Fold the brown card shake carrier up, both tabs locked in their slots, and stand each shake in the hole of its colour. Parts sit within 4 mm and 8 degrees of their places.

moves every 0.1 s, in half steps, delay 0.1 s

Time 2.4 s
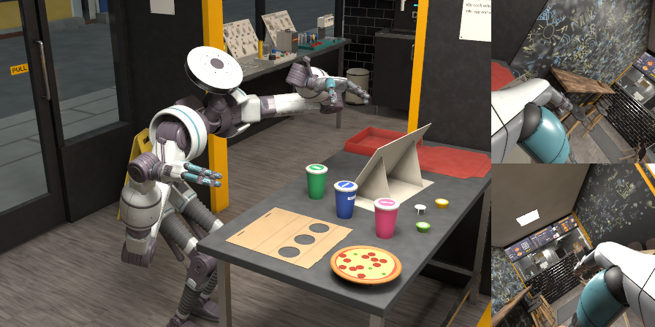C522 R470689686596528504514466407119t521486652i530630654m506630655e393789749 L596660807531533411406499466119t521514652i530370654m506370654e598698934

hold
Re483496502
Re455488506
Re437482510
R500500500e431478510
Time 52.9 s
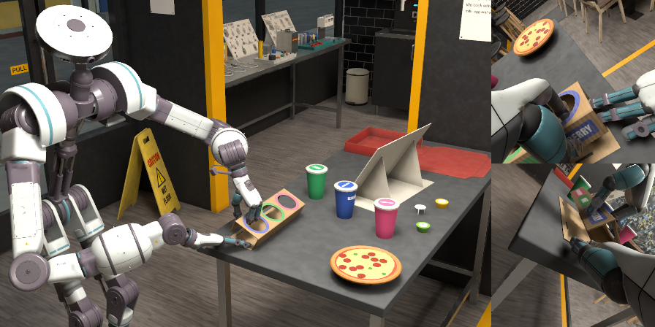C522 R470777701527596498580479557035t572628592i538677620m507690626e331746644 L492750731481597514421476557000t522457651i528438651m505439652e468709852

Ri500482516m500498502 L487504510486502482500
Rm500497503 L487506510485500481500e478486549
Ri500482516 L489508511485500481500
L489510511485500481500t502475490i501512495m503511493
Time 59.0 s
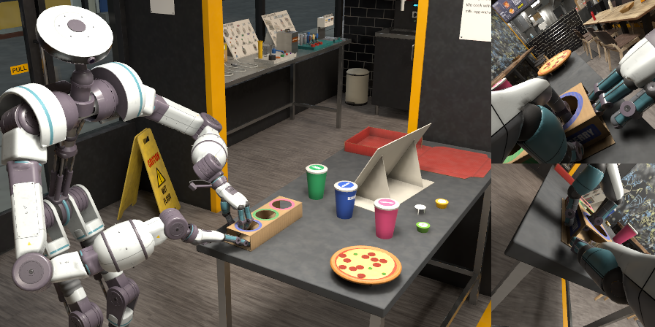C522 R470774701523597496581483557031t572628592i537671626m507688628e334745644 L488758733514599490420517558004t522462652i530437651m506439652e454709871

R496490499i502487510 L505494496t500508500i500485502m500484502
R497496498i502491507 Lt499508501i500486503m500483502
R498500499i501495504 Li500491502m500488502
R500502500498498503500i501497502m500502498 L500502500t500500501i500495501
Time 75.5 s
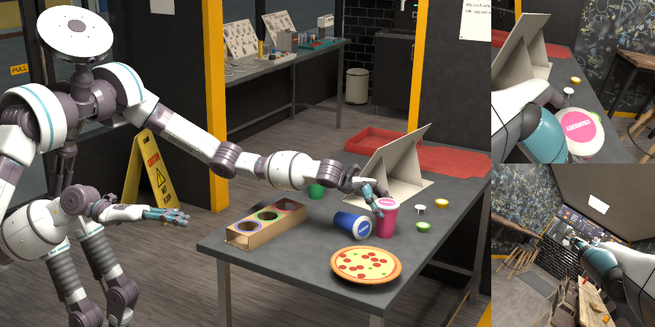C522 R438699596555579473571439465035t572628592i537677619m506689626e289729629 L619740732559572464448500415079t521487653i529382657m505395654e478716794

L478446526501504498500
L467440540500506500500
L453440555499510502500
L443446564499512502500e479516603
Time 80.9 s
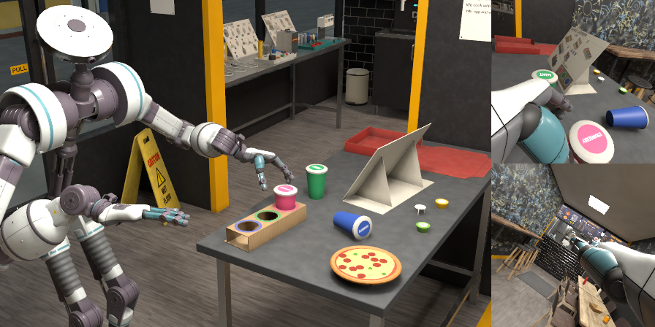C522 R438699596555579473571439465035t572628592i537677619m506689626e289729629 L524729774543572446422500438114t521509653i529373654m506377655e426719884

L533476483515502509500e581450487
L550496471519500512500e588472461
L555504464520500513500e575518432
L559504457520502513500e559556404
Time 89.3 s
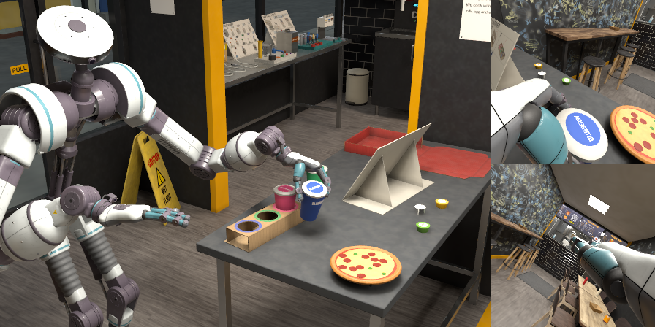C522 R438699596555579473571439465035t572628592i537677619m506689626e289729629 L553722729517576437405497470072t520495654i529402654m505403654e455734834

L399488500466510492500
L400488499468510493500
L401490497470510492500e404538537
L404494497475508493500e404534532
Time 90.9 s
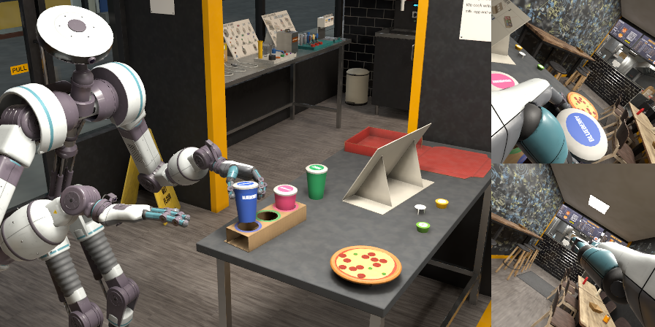C522 R438699596555579473571439465035t572628592i537677619m506689626e289729629 L497719727514538409401500485072t520495654i529402654m505403654e398755851

hold
hold
L502498501504502501500
L502500501509504502500
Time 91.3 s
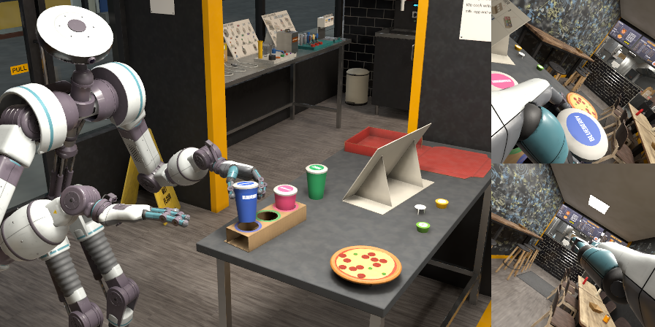C522 R438699596555579473571439465035t572628592i537677619m506689626e289729629 L497719727514537408401500485072t521495654i529402654m506403654e397755851

L504502501512506501500
L504506501516508502500
L506506502519508502500
L504506501519508502500
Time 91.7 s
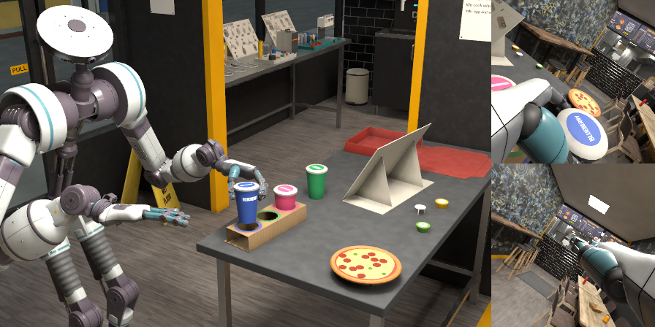C522 R438699596555579473571439465035t572628592i537677619m506689626e289729629 L497721727509546412401501490072t521495654i529402654m506403654e404752855

L504504501514506501500
L504502501512506501500
L502500501
hold
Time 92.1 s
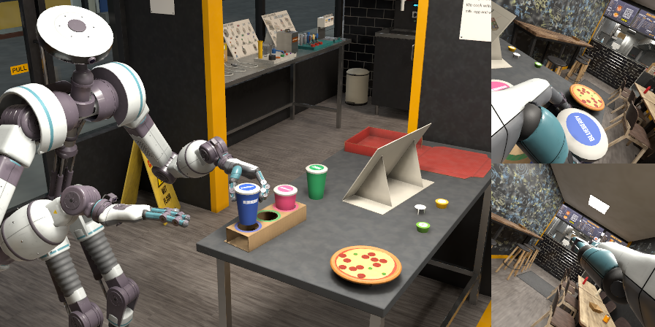C522 R438699596555579473571439465035t572628592i537677619m506689626e289729629 L498722727505555416400501494072t521495654i529402654m506403654e412747858

hold
hold
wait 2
L498508499
L498520499
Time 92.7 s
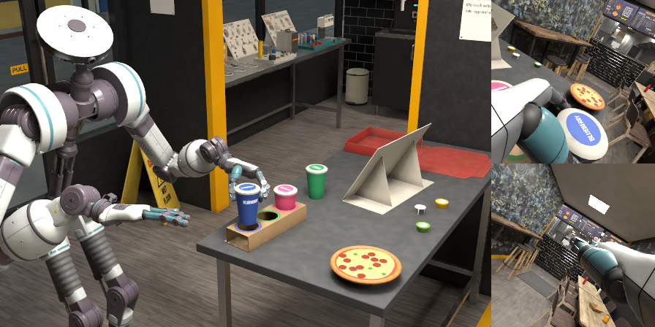C522 R438699596555579473571439465035t572628592i537677619m506689626e289729629 L498722727505555417400501494072t521495654i529402654m506403654e413747858

L498538499
L497552500e469506504
L499562502e465506506
L499562502e466506504
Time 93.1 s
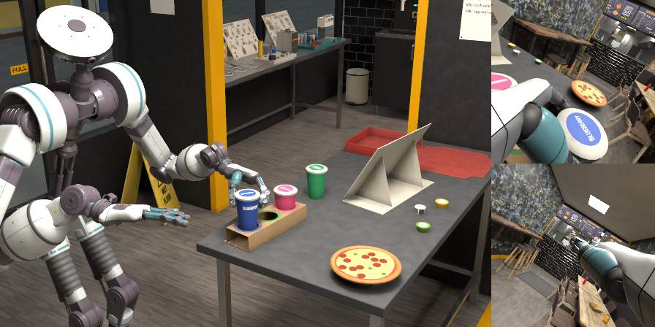C522 R438699596555579473571439465035t572628592i537677619m506689626e289729629 L498730727505555417400500494072t521495654i529402654m506403654e409748859

L499548502e473506502
L497536500e480506500
L500520500e488504499
L500514500e493502500
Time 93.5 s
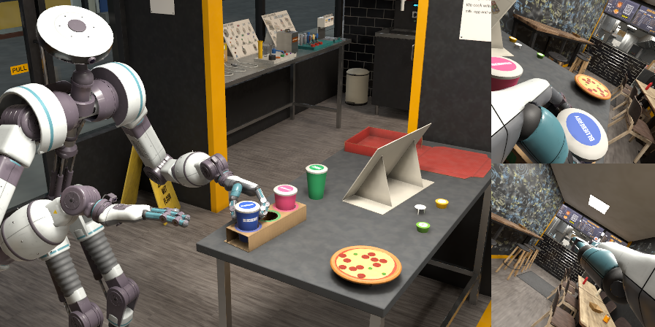C522 R438699596555579473571439465035t572628592i537677619m506689626e289729629 L498740727505555417400501494072t521495654i529402654m506403654e403749859

Le497500500
Lt501482500m500506498
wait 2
Lt500491500i500506499m500503499
L499498502t500501500i500501500m500500501
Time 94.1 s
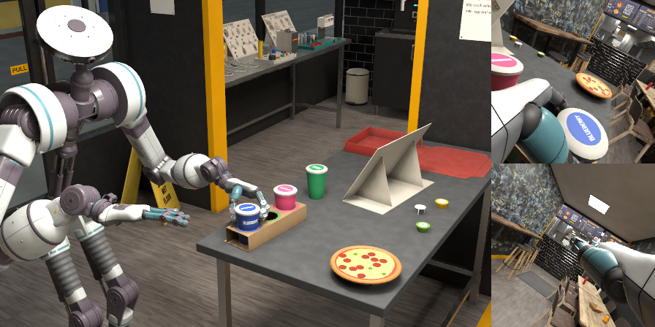C522 R438699596555579473571439465035t572628592i537677619m506689626e289729629 L498742727505555417400501494072t522495654i530402654m506403653e402749859

L499496502i500499500
L499494502m500499500
L500492503t500500501i500499500
L500490510t501501500i500499500m500499499
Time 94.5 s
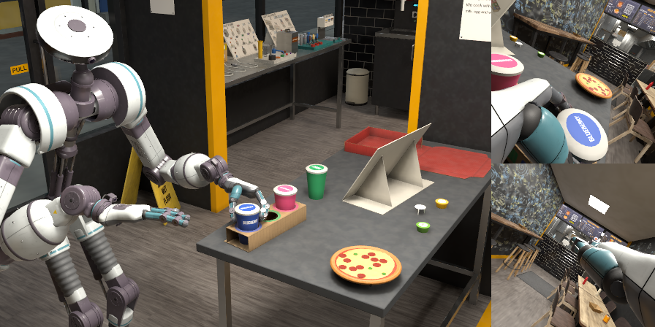C522 R438699596555579473571439465035t572628592i537677619m506689626e289729629 L498741727505555417400500494077t521498654i530400654m506402654e402749859

L499486524t501504500i500495500m500495500
L497480540t501511499i500487500m500487501
L496468558t500515498i500480500m500481501
L498456569i500485500m500479500
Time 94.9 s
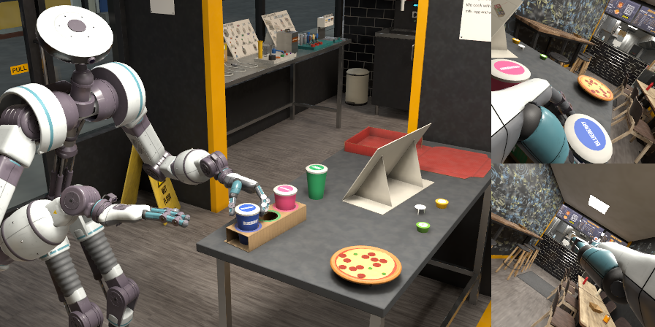C522 R438699596555579473571439465035t572628592i537677619m506689626e289729629 L497738733505555417400500494093t522506654i530391655m506393655e402747864

L507450579502500501500i500487500m500483500e506438578
L518446582504498501500i500493500m500487500e516428581
L539446580507498500500i500493499
L554448577512498501500
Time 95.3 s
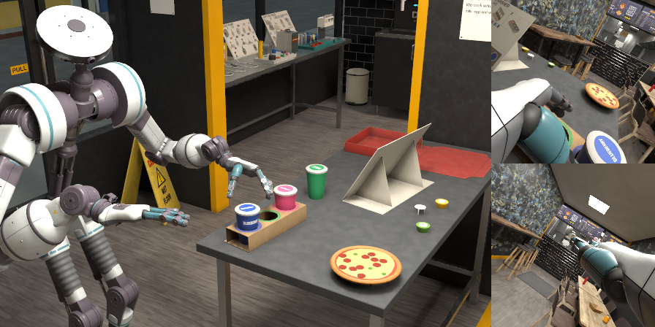C522 R438699596555579473571438465035t572628592i537677619m506689626e289729629 L499728749506556418400500493119t522514652i530373655m506372655e403735879

L566452578514498501500
L569454578514498501500
L572464581513496503500
L572474581512496501500
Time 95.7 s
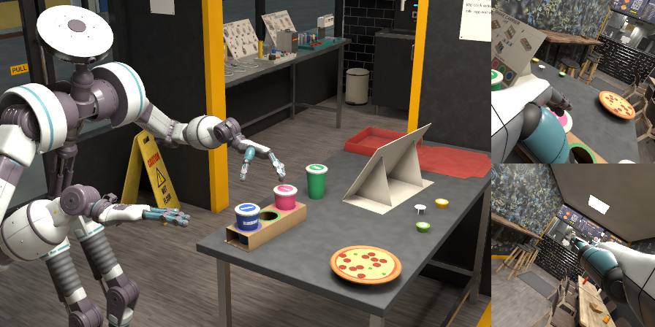C522 R438699596555579473571439465035t572628592i537677619m506689626e289729629 L512719765506564423400500492119t522514652i530371654m506370655e412719890

L574488585512498501500e518442532
L575496586510498500500e515446529
L575498586510498500500e515452524
L575500586510496500500e515460517
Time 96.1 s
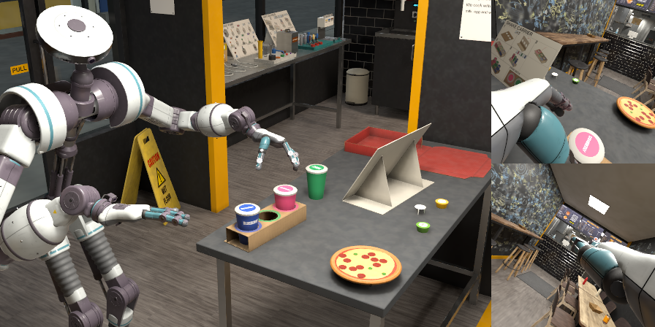C522 R438699596555579473571439465035t572628592i537677619m506689626e289729629 L528717782506569428400499491119t522514652i530371654m506370655e416707897

L575496586510496500500e517462513
L575500586510496500500e521462511
L574502585512498501500
L574504585513496500500
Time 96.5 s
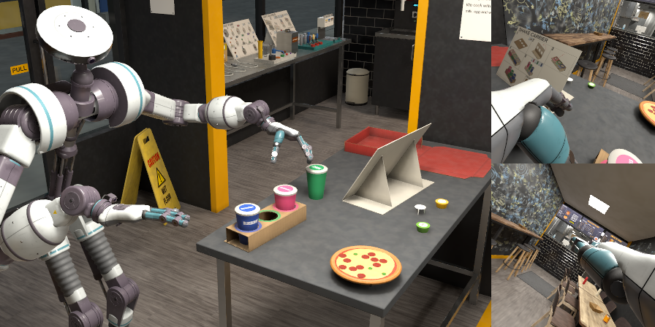C522 R438699596555579473571439465035t572628592i537677619m506689626e289729629 L543717800507574433401499489119t522514652i530371654m506370655e420699900

L574512585513496500500
L572522583514496501500
L570524579514496501500
L565526573514496501500e533460500
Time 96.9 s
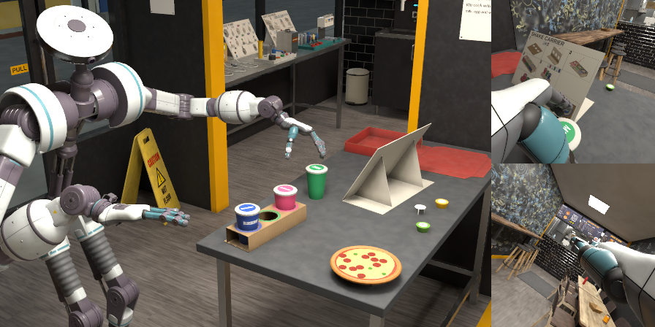C522 R438699596555579473571439465035t572628592i537677619m506689626e289729629 L558720817507580440401499487119t522514652i530371654m506370655e426692901

L550522556513496500500
L534512538510498500500
L515508519
L505500506
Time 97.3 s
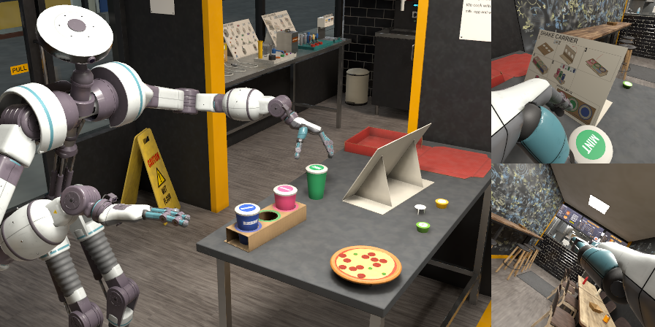C522 R438699596555579473571439465035t572628592i537677619m506689626e289729629 L567724828507584446401499486119t522514652i530371654m506370655e431686901

hold
hold
hold
L501520488t500492502i500503501m500503500
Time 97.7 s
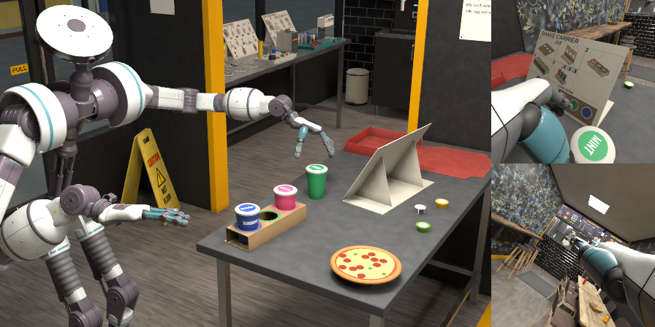C522 R438699596555579473571439465035t572628592i537677619m506689626e289729629 L568724828508584446401500486119t522514652i530371654m506370655e432685901

L503540477t500490502i500505501m500505500
L504558465
L505560464t500495500i500504500m500504500
L503554467t499497500i500504500m500504500
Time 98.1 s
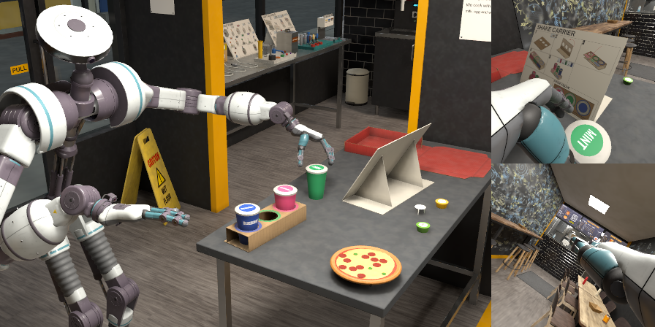C522 R438699596555579473571439465035t572628592i537677619m506689626e289729629 L568732823507584446401500486109t522504654i530376655m506374655e434685900

L502540474t499497500i500504500m500504500e512498494
L502524484t500497500i500504500m500504500e508498496
L502514491t500497500i500504500m500504500e504500498
Lt500497500i500504500m500504500e501502498
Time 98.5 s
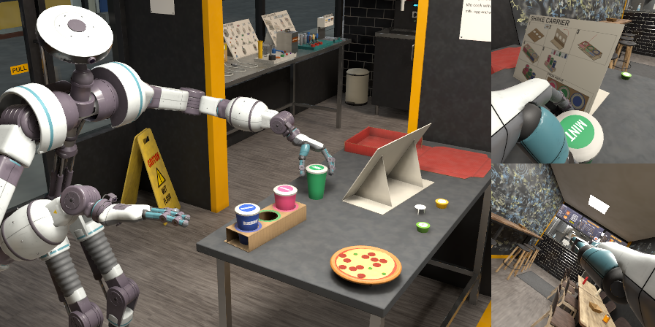C522 R438699596555579473571439465035t572628592i537677619m506689626e290729629 L569740818508584446401500486100t521501654i530381655m506379655e437685898

Lt500497500i500504500m500504500
Lt500497500i500504500m500505500
Li500504500m500505500
Lt500497500i500504500m500505500
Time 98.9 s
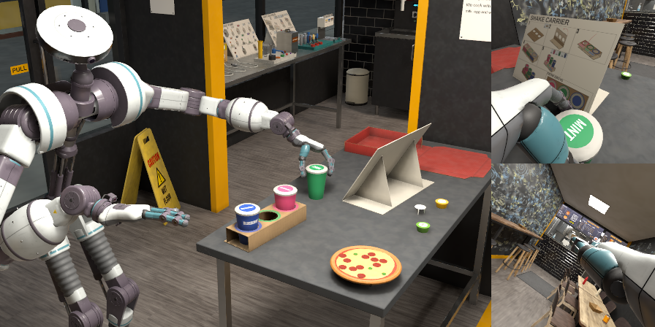C522 R438699596555579473571439465035t572628592i537677619m506689626e289729629 L569740818508584446401500486091t521497654i530386655m506385655e437685898

Li500504500m500505500
Lt500497500i500504500m500505500
Li500504500m500505500
Lt500497500i500504500m500505500
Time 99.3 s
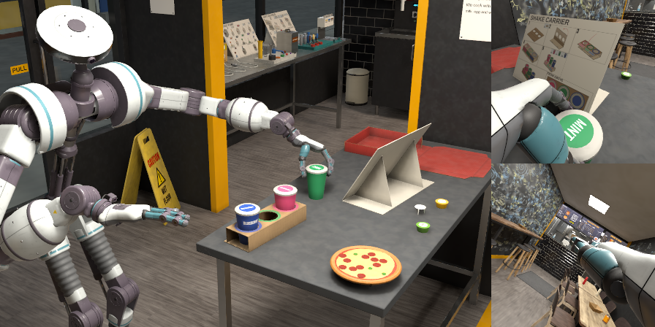C522 R438699596555579473571439465035t572628592i537677619m506689626e289729629 L569740818508584446401500486083t521494654i530391655m506391655e437685898

Li500504500m500505500
Lt500497500i500504500m500505500
Lt500502500i500499500m500505500
Lm500505500
Lt500497500i500502500m500501500
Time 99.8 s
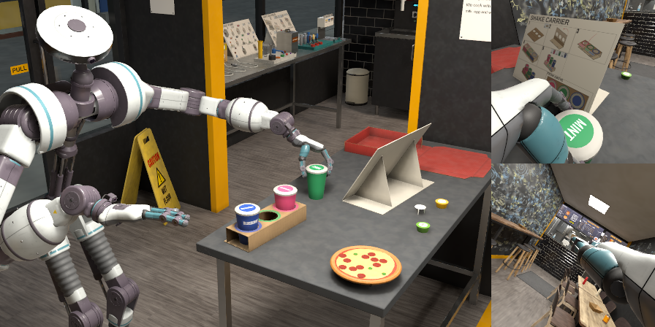C522 R438699596555579473571439465035t572628592i537677619m506689626e289729629 L569740818508584446401500486079t521494654i530393655m506397655e437685898

Lt500489500i500507500m500503499
L498496499t501482500i500511500m500505499
L500488500t501483499i500511499m500506498
L497474500t501483499i500512499m500508499
L490452500500504500500
L476438499500510500500
